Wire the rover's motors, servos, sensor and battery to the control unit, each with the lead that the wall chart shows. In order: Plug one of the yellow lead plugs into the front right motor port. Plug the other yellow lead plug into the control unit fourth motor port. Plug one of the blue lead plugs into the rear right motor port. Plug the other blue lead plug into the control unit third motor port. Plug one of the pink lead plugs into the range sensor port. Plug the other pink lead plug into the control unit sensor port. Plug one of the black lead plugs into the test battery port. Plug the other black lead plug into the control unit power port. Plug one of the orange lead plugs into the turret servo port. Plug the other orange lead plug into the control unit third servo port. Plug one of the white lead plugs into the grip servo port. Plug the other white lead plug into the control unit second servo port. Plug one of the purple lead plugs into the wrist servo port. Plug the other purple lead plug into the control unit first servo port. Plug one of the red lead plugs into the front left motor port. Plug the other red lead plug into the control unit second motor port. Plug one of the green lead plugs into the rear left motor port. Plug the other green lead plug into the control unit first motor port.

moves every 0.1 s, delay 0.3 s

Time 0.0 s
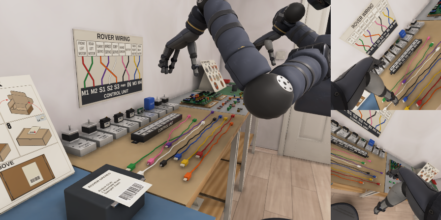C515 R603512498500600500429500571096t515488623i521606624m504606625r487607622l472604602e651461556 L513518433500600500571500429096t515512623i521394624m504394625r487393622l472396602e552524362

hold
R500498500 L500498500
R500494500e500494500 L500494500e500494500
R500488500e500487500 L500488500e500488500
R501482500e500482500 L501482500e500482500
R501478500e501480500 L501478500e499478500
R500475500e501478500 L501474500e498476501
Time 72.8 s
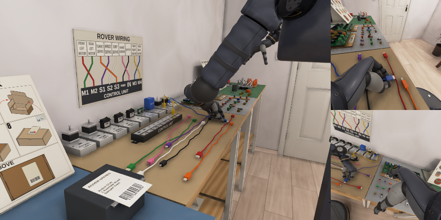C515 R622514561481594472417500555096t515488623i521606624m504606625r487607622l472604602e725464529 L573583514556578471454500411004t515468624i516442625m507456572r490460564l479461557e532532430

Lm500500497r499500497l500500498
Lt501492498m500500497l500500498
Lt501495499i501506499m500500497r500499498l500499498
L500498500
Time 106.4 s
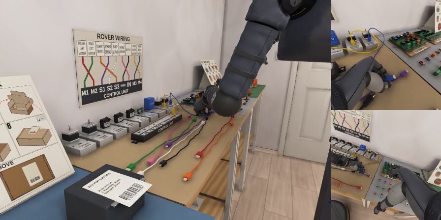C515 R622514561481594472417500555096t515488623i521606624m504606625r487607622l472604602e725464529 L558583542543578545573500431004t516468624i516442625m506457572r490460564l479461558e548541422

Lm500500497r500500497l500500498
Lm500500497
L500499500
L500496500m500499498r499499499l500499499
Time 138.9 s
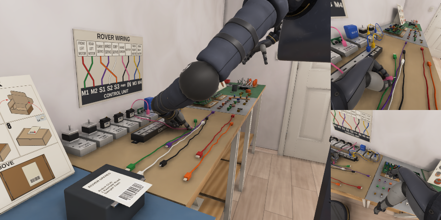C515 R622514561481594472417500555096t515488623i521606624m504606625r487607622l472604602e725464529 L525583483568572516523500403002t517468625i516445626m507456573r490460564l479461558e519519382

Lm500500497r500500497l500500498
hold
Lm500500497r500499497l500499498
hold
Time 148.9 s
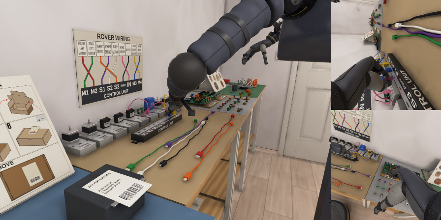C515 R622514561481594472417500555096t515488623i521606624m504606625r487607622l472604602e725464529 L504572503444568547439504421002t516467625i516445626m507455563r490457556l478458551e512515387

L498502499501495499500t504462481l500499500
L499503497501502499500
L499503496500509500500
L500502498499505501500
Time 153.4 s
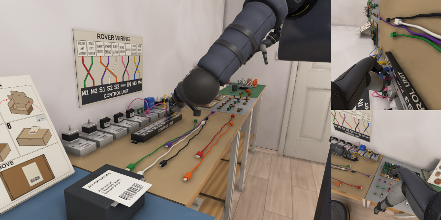C515 R623514561481594472417500555096t515488623i521606624m504606625r487607622l472604602e725464529 L504574504438568539448502414001t514465624i516444627m507455562r490457556l478458551e521523388

L497510497502498498500
L496512496503497498500
L495513496502498498500
L495513496
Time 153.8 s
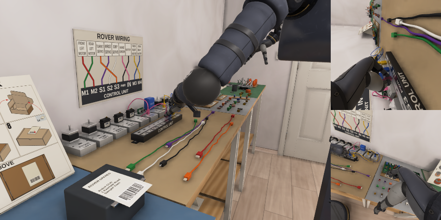C515 R623514561481594472417500555096t515488623i521606624m504606625r487607622l472604602e725464529 L504574503438568540449505414001t514465624i516444627m507455562r490457556l478458551e522524387

L495510497499499499500t506465482
hold
hold
L495510496502499498500
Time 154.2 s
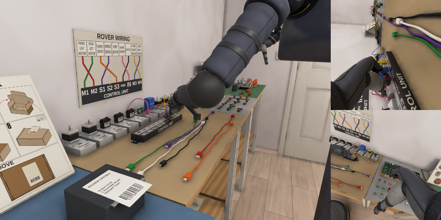C515 R623514561481594472417500555096t515488623i521606624m504606625r487607622l472604602e725464529 L504576503439567542450509414000t513465624i516444627m507455562r490457556l478458551e524525386

L494511496504498497500
L495512496499498500500t509467484
L495511498493499503500
L495511498494499501500t511470485
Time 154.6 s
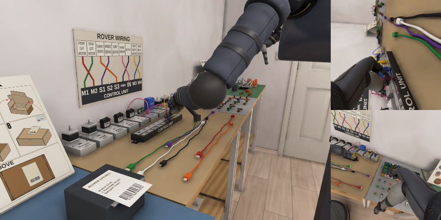C515 R623514561481594472417500555096t515488623i521606624m504606625r487607622l472604602e725464529 L504576503440567544452514414000t510462623i516442627m507455562r490457556l478458551e525526385

L495510497499499499500
L495510497501499498500t509468484
hold
L495510497
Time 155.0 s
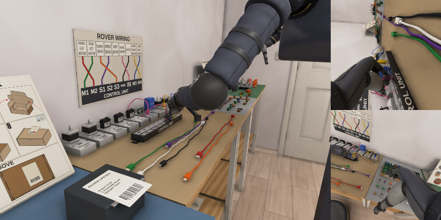C515 R623514561481594472417499555096t515488623i521606624m504606625r487607622l472604602e725464529 L504576503439567542452511413000t510462623i515441627m507455562r490457556l478458551e526526385

hold
L495510498497500500500t507475490i506533485
L496508498496503501500t503491498i502512497
L497506499494506502500t500501500i500499500
L498504501494508502500t501502500i500499500
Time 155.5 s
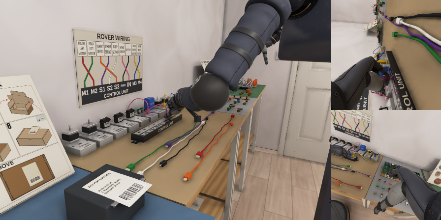C515 R623514561481594472417499555096t515488623i521606624m504606625r487607622l472604602e725464529 L504577503439567543452513413000t509461623i515441627m507455562r490457556l478458551e526527385

L499501501495508502500t501503499i500498499
L499501501496506502500t500504499i500496499
L502498499t503509501i500493498m500501505r500500503l501502503
L512484491498503501500t504507502m500501504r500501504l500501503
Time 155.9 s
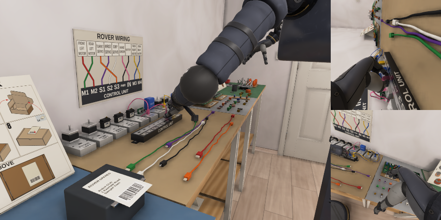C515 R622514561481594472417500555096t515488623i521606624m504606625r487607622l472604602e725464529 L503577503442568544444505418002t510464623i515439627m507455562r490457556l478458551e517520387

L523467482498504501500t504502502i500498499m499501507r500502507l500501504
L530455474498504501500i500502500
L531452467497504500500t502498500i500503500m500499504r500499503e493472469
L520460461494509497500i500503500m500499503r500500502l501500502e482451469
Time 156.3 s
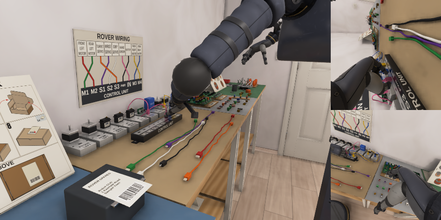C515 R622514561481594472417500555096t515488623i521606624m504606625r487607622l472604602e725464529 L507572500443568545440502420012t513472624i515433625m507456567r490458560l478459554e515517385

L508471456491516493500t501500500m500500502e471426475
L499480459491517492500m500500502e470416485
L494488469492514494500m500500502r500501501l500500501
L492493476493510496500
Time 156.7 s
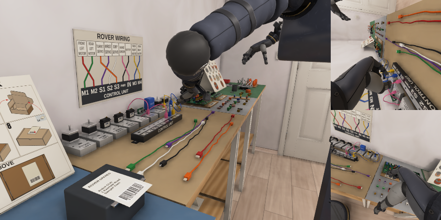C515 R623514561481594472417500555096t515488623i521606624m504606625r487607622l472604602e725464529 L518555485449573546431498427009t515470624i515435625m506456572r490459564l478460557e511503373

L491496479494509496500r500500501
L492497480494509496500l500501501
L492497480494509496500
L491497473492513496500
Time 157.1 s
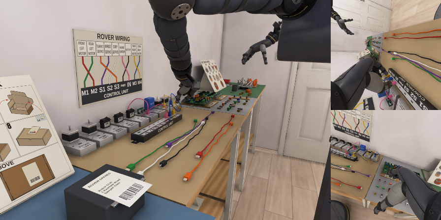C515 R622514561481594472417500555096t515488623i521606624m504606625r487607622l472604602e725464529 L516551471466582545417497444009t515470624i515436625m506456574r490460566l478460558e501472368

L487497458486520494500l501500501
L485496446482527493500
L483497441480530494500
L483502439478530496500
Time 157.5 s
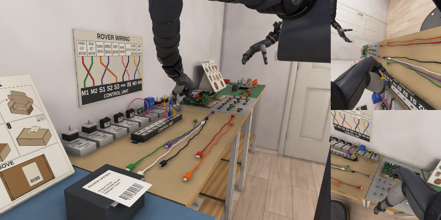C515 R622514561481594472417500555096t515488623i521606624m504606625r487607622l472604602e725464529 L513550461477588541409496458009t515470624i515436625m506456574r490460566l478461559e501465367

L483508438477529499500
L483515439477529501500
L484522440477530503500
L487530445479527505500
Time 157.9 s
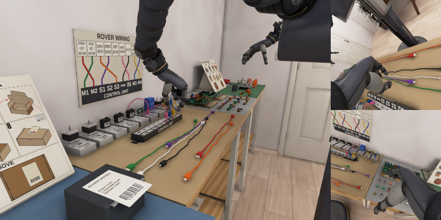C515 R622514561481594472417500555096t515488623i521606624m504606625r487607622l472604602e725464529 L506550432498599516400497505009t515470624i515436625m506456574r490460566l479461560e502460367

L490537457484521505500
L494539472489514504500
L497535487
L499526496
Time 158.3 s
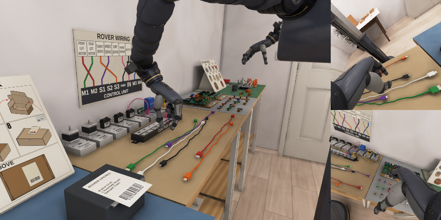C515 R622514561481594472417500555096t515488623i521606624m504606625r487607622l472604602e725464529 L501560411495600492408499540009t515470624i515436625m506456574r490460566l479461560e501467367

L500513500499500501500
L500504500
hold
hold
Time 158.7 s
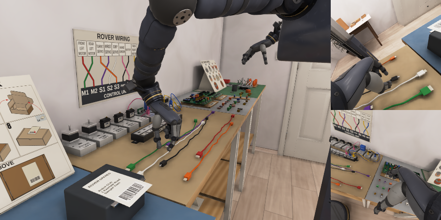C515 R622514561481594472417500555096t515488623i521606624m504606625r487607622l472604602e725464529 L499573405492599485412500547009t515470624i515436625m506456574r490460566l479461560e502479369

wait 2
Le497496504
hold
Le496493505
hold
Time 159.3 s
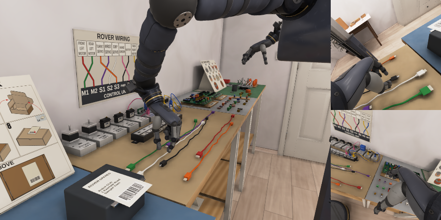C515 R622514561481594472417500555096t515488623i521606624m504606625r487607622l472604602e725464529 L499573405492599485412500547009t515470624i515436625m506456574r490460566l479461560e502479369

Le496493505
hold
Le497495504
Le497494504
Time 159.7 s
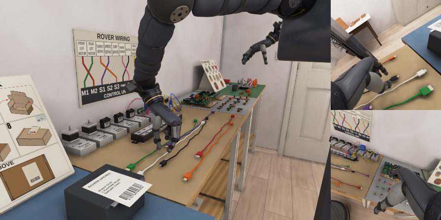C515 R622514561481594472417500555096t515488623i521606624m504606625r487607622l472604602e725464529 L500573405492599485412500547009t515470624i515436625m506456574r490460566l479461560e500476371

hold
Le497495504
hold
Le497495504
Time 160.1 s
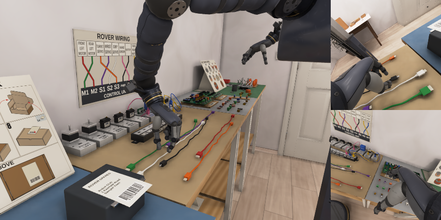C515 R622514561481594472417500555096t515488623i521606624m504606625r487607622l472604602e725464529 L499573406491599485412499547009t515470624i515436625m506456574r490460566l479461560e499474373

hold
Le496495506
hold
Le496495506
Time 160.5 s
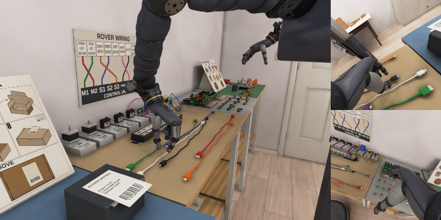C515 R622514561481594472417500555096t515488623i521606624m504606625r487607622l472604602e725464529 L499573405491599485412500547009t515470624i515436625m506456574r490460566l479461560e498472374

hold
Le496494506
Le496493507
Le495492509
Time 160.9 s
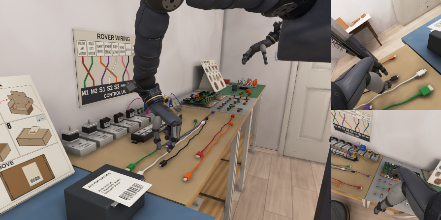C515 R622514561481594472417500555096t515488623i521606624m504606625r487607622l472604602e725464529 L500573405492598485412500547009t515470624i515436625m506456574r490460566l479461560e497470376

Le495491509
hold
Le498497504
hold
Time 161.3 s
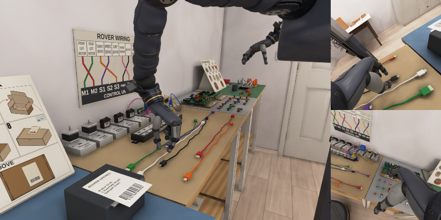C515 R622514561481594472417500555096t515488623i521606624m504606625r487607622l472604602e725464529 L499573405491599485412500547009t515470624i515436625m506456574r490460566l479461560e495466380

hold
hold
L501503500493501504500t500505500i500496500
L503506501485502508500e492507527
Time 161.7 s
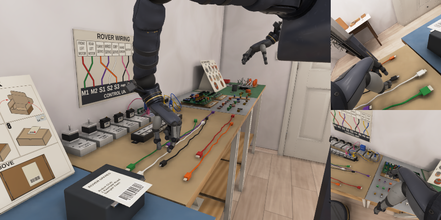C515 R622514561481594472417500555096t515488623i521606624m504606625r487607622l472604602e725464529 L499573405491599485412500547009t515470624i515436625m506456574r490460566l479461560e495465381

L504509502479502512500e491518537
L504511501476502514500t500501500e493525541
L503513501477503513500e496528542
L503514500480502512500e501532534
